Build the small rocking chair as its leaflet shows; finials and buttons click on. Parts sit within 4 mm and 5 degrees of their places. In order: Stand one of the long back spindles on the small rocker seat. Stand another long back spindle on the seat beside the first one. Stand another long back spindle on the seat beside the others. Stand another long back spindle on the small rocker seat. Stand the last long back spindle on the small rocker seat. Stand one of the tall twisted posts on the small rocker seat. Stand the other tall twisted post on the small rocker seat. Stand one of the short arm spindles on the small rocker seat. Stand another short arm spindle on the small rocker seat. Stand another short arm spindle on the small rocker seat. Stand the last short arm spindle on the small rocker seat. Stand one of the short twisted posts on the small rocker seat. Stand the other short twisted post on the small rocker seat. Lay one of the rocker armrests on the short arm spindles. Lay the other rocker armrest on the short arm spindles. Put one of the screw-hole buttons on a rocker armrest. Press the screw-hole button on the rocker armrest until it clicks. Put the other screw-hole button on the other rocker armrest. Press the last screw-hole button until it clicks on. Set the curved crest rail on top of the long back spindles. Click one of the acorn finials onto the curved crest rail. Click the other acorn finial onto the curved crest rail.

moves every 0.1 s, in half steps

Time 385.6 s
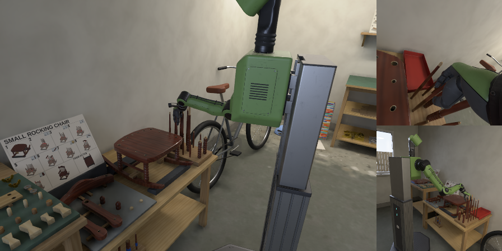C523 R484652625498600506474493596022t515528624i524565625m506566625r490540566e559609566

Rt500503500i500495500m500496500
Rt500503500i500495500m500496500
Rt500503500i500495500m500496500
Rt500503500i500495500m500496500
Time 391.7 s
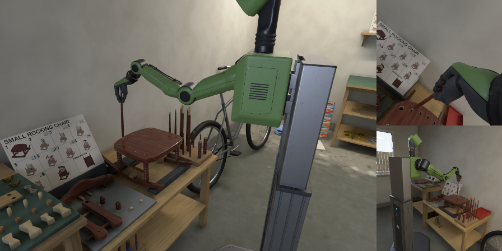C523 R412604578494600503411493545000t516537625i524551625m507554625r490541559e502583544

R499510499
R499512499
hold
hold
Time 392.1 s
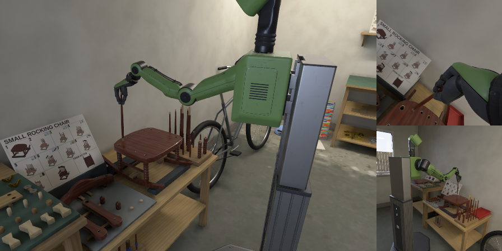C523 R412606578494600503411493545000t516537625i524551625m507554625r490541559e502584544

hold
hold
R494514503500498497500
R487526504500498494500
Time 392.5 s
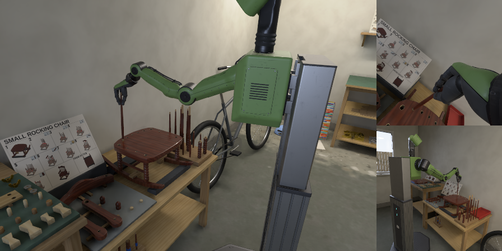C523 R411608578495600503410494544000t516537625i524551625m507554625r490541559e502583544

R486526502497498494500
R491518503
hold
hold
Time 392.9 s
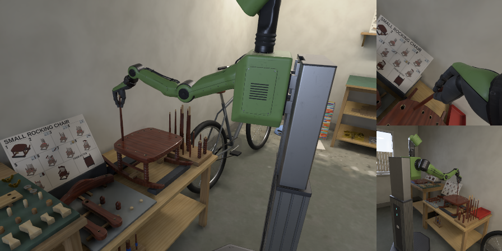C523 R409611579497600502410497544000t516537625i524551625m506554625r490541559e500580544

R500504500t500505498i499499500
Rt500502500i500499500m500499500
Rt500499500i500501500m500501500
Rt500498500i500502500m500502500
Rt500497500i500504500m500504500
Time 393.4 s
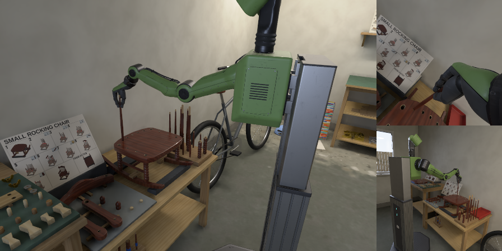C523 R409611579497600502410497544003t516536625i524552625m506556625r490541559e500580544

Rt500496500i500505500m500504500
Rt500489500i500516501m500512500r500499503
Rt500491500i500514500r500499505
Rr500499505
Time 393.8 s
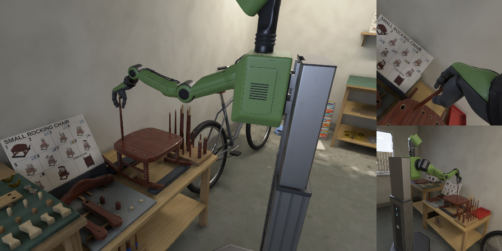C523 R409612579497600502410497544024t516527625i524565626m507566625r490540562e500580544

Rr500500504
hold
Rt499500500
Rr500500501
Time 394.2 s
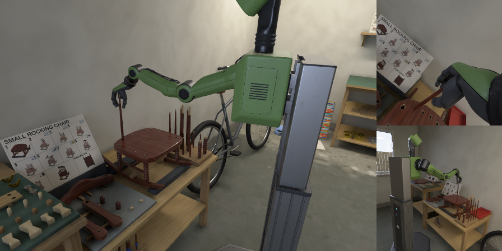C523 R409612579497600502410497544029t515525625i524568625m507569625r490540565e500580544

hold
hold
R500470500
R500438500
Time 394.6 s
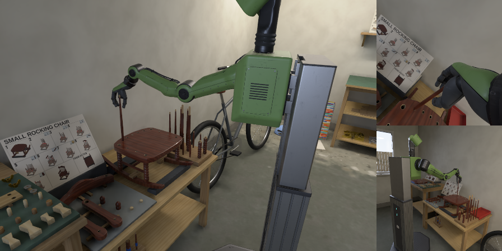C523 R409611579497600502410497544029t515525625i524568625m507569625r490540566e500579544

R501414501
R510408507499502499500
R531426531497512500500
R556458554496524501500
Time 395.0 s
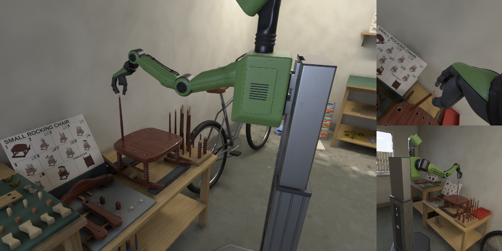C523 R412592581497600502412497547029t515525625i524568625m507569625r490540566e499573547

R573496566496530501500
R577518571497532503500
R578534569499534501500
R576538566499532499500
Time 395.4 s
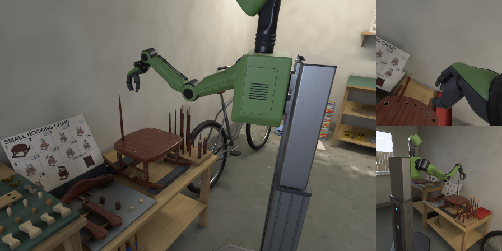C523 R428594596495600500425496567029t515525625i524568625m507569625r490540566e508582555

R576544566499532499500
R576546564500532500500
R578548564501530499500
R577548562503530497500
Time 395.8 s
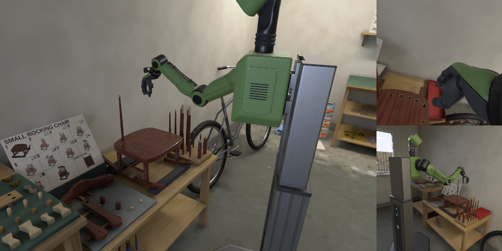C523 R442602608496600501441497581029t515525625i524568625m507569625r490540566e520591562

R576550561504530499500
R574554559504528499500
R572558556504526499500
R570562555504526499500
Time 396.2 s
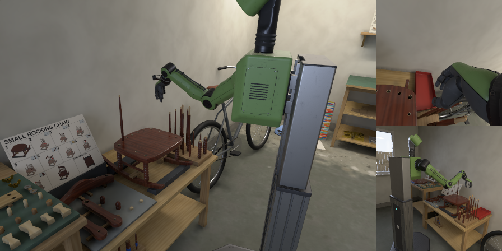C523 R460615622497600504461495592029t515525625i524568625m507569625r490540566e533596568

R565570549503522497500
R557576543501516499500
R540582531503508500500
R522584518503500500500
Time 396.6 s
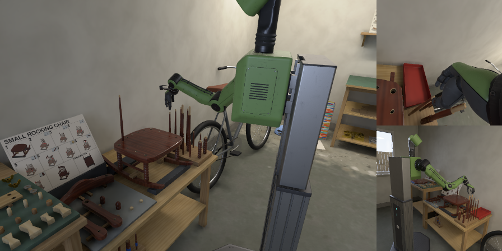C523 R471629631499600506473494596029t515525625i524568625m507569625r490540566e544600570

R510582507500494500500
R503576500500492500500
R501566499501490501500
R501554499501492501500
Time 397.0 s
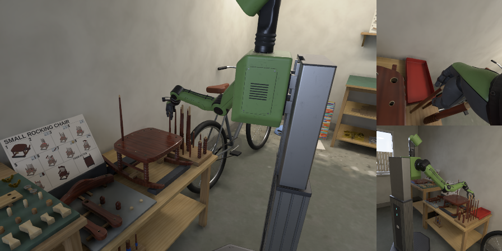C523 R473648632498600507468493594029t515525625i524568625m507569625r490540566e546604568

R500530500500496500500
hold
hold
hold
hold
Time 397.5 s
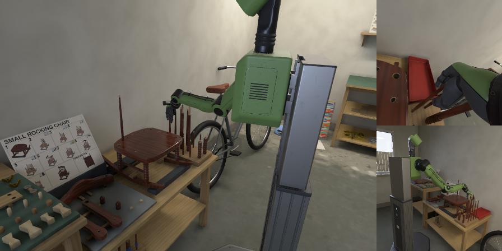C523 R473652632498600506466493594029t515525625i524568625m507569625r490540566e546604567

Rt500506500i499496500m500496500
Rt500507500i499495500m500495500
Ri500495500m500495500
Rt500506500i500495500m500495500
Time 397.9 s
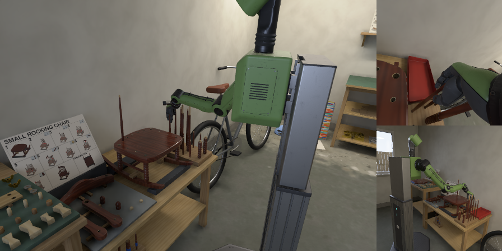C523 R473652633498600506466493594018t515531625i523564625m507564625r490540566e546604567

Rt500506500i500495500m500495500
Rt500506500i500495500m500495500
Rt500506500i500495500m500495500
Rt500506500i500495500m500495500
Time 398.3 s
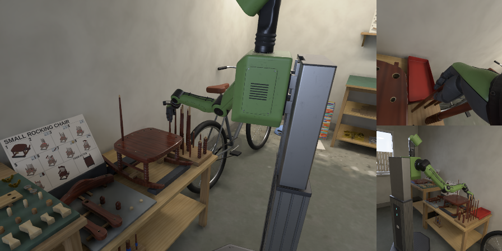C523 R473652633498600506466493594005t515538625i524558626m507557626r490540566e546604567

Rt500501499i500498500m500495500
Ri500500499m500494500
Rt501507498i499497499m500499499r500500499
Rt501510498i499496499r500500497
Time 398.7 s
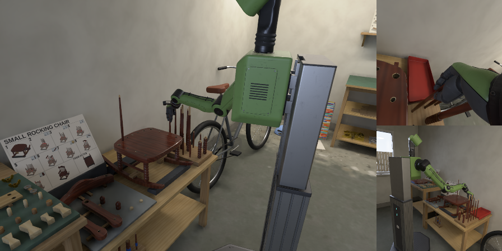C523 R473652633498600506466493594002t515539625i524557626m507554626r490540566e546604567

R500496500t500508498
R500474500500502500500m500499499r500500497
R499448499500506500500t501505499r500501498
R497426497500508500500r500501498
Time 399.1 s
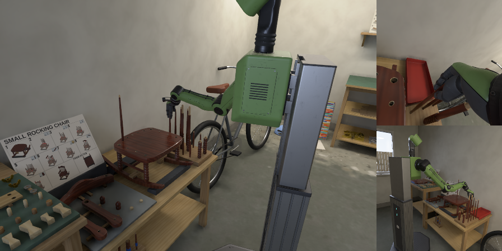C523 R473645632498600507469493595001t514540625i524557626m507555625r490541562e546604568

R494416497500508500500
R486406497
R479400495i499495498r500500499
R472396493501496499500t502506498
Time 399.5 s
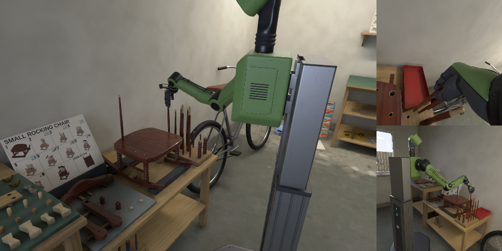C523 R470627632498600507472493596001t514540625i524557626m507555625r490541561e542599571

R466396490501490499500
R458400484501484499500m499498499r500500499
R453406479501480499500
R443418465500476500500
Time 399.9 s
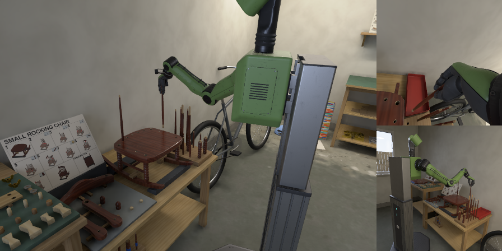C523 R460603628498600508459491591000t514541625i524557626m506554625r490541560e532591572

R435430454499474499500
R428446444497472500500
R423458435499470501500
R420470429499470501500
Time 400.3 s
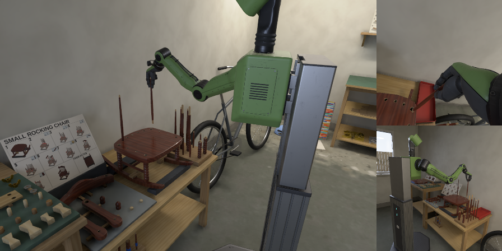C523 R447593617497600506443493582000t514541625i524557626m506554625r490541560e519585567

R419478428499470501500
R419488428499468501500
R416496428499468501500
R418510429500470500500
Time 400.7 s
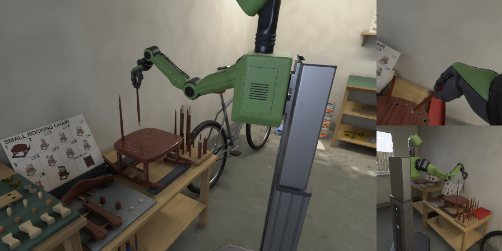C523 R427591600495600504424494565000t514541625i524557626m506554625r490541560e508580558

R422522434500472500500
R434538447501478501500
R450546464500486503500
R470546479499492501500
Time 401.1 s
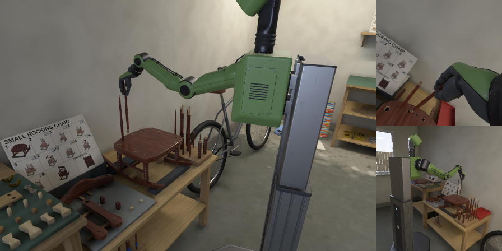C523 R414599591495600504416493553000t514541625i524557626m506554625r490541560e502577551

R483534491
R493520496501498501500t501505498i499494498m501500500
Ri499495498m501501500
hold
